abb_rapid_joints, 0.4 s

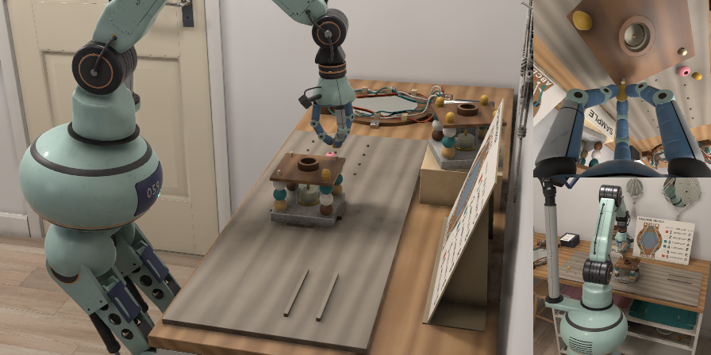R joints -5 24 101 -1 44 -113, 494 46 950, 5 0 -100, -49 87 -2, 12, tips 0 -14 144, 12 7 145, -13 8 144. Torso joints 268. Base. Camera 832 -1617 1640, -26 87 -42, 96 27 -3
MoveAbsJ [-5.4,24.1,100.6,-1.4,44.1,-113.1], vmax, fine, tool0;
g_MoveTo 12.3;
Set_thumb [0.0,-14.1,144.4];
Set_index [11.6,6.5,144.7];
Set_middle [-12.8,7.9,144.5];
Set_torso [268.2];
Set_base [0.0,0.0,0.0];

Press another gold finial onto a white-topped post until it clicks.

MoveAbsJ [-5.4,25.1,100.7,-1.5,43.2,-113.0], vmax, fine, tool0;
g_MoveTo 9.3;
Set_thumb [0.0,5.9,132.3];
Set_index [-13.4,-6.5,127.6];
Set_middle [14.1,-8.2,123.5];
